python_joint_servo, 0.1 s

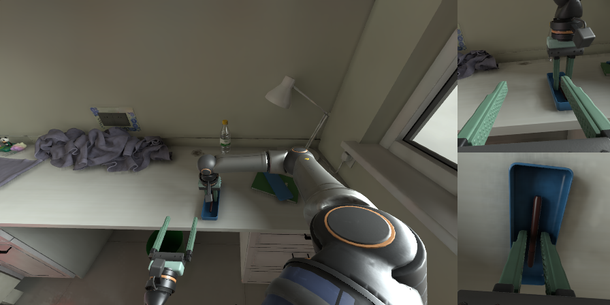R joints 62 55 -75 100 63 -84 90, 464 -302 20, 13 -11 -99, 71 71 2, 20. L joints 62 13 -116 104 -50 -61 -66, 410 -139 99, 70 -72 0, -72 -70 0, 80. Torso joints 312. Camera 104 -61 569, 59 -56 -58, -69 -72 0
right.servo_j([1.090, 0.956, -1.316, 1.748, 1.106, -1.458, 1.577])
right.gripper.move(0.020)
left.servo_j([1.074, 0.230, -2.028, 1.814, -0.870, -1.067, -1.144])
left.gripper.move(0.080)
torso.move(0.312)

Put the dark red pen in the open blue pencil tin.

right.servo_j([1.095, 0.958, -1.313, 1.753, 1.111, -1.466, 1.577])
